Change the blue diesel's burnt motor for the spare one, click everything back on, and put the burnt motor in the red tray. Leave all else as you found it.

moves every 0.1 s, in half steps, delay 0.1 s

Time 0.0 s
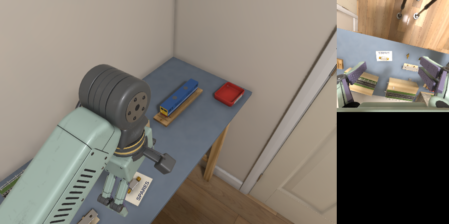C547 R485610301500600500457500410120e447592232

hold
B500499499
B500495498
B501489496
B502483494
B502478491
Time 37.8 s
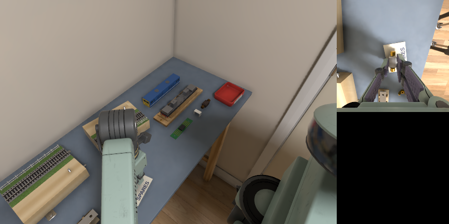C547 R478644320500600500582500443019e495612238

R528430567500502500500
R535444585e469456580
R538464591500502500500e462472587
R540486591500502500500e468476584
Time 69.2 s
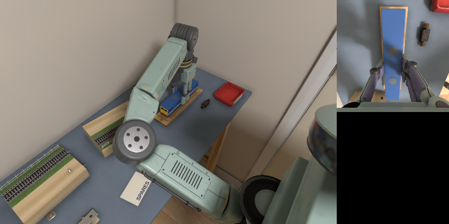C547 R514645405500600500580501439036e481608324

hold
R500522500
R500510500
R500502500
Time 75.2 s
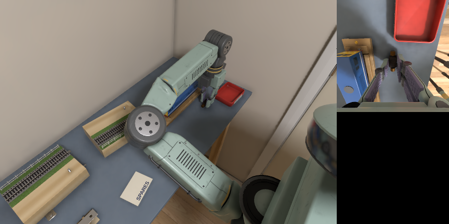C547 R541649405500600500575500433019e488606336

R532464517500556500500
R534476518500564500500
R535488520500568500500
R535496520500570500500
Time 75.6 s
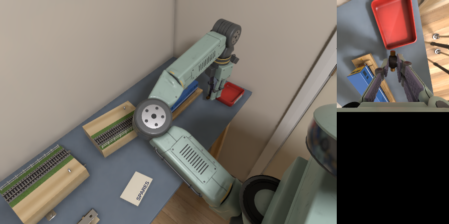C547 R548642409500600500542500409019e493607343

R535500520500570500500
R536502518500570500500
R536500518502570500500
R536500518502570500500
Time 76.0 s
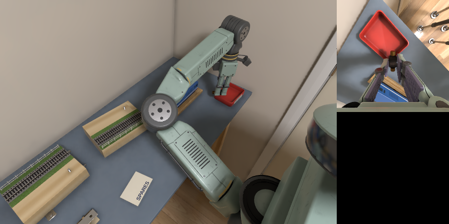C547 R555642413500600500493500400019e498611351

R535500520500566500500
R535500520500564500500
R530500517500552500500e523498520
R522500512500540500500e517484507
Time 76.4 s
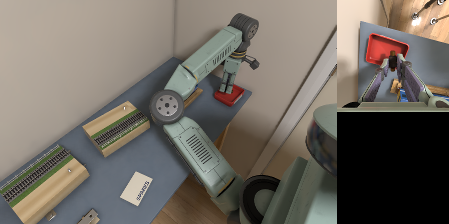C547 R562642417500600500448500414019e503613357

R515500506500524500500e510484500
R510500504500516498500
hold
hold
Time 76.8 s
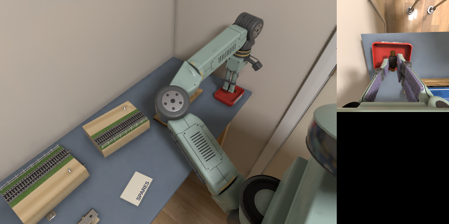C547 R565642418500600500435500424019e505611358

hold
R502504500
R504510501
R504522499
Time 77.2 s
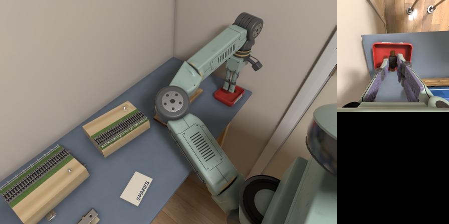C547 R566643418500600500435500424019e505611358

R502528498
R500528500
R500524500
R500514500
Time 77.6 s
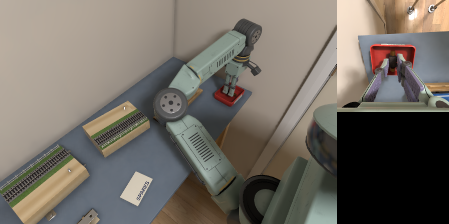C547 R566649418500600500435500424019e503614358

R500508500
hold
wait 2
R502502500
R502504500500500500511
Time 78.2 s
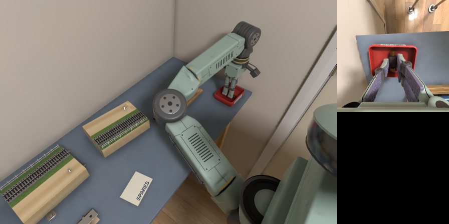C547 R566650418500600500435500424019e503615358

R500504500
hold
hold
R500498500
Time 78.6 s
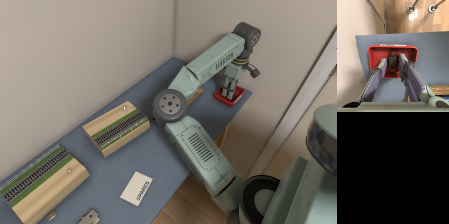C547 R566650418500600500435500424031e503615358

R500490500
R500478500
R500456500
R500436500500500500514
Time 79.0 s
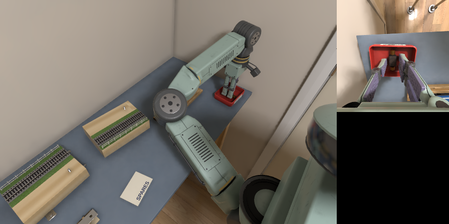C547 R566647418500600500435500424030e504613358

R500418498
R500412500500500502525
R500418500
R502426500500500500517
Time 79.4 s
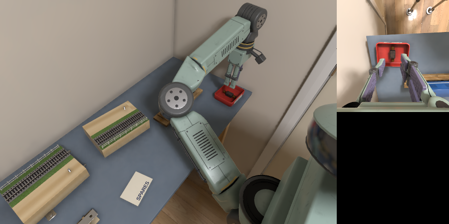C547 R566631418500600500435500424047e510604358

R500446500
R500466500
R500486500
hold
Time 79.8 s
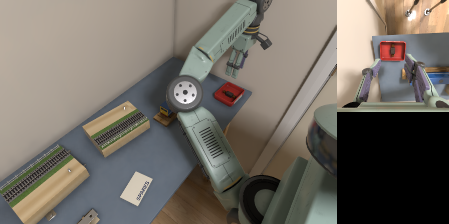C547 R566621418500600500435500424060e513601358

hold
hold
hold
hold
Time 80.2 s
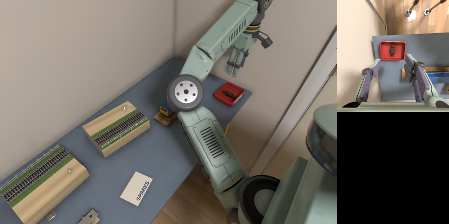C547 R566620418500600500435500424060e513600358

hold
hold
hold
hold
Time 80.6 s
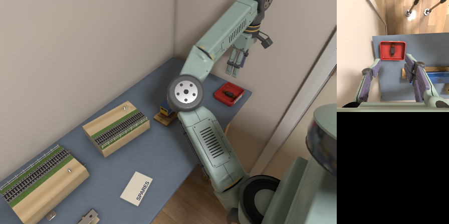C547 R566620418500600500435500424060e513600358

done
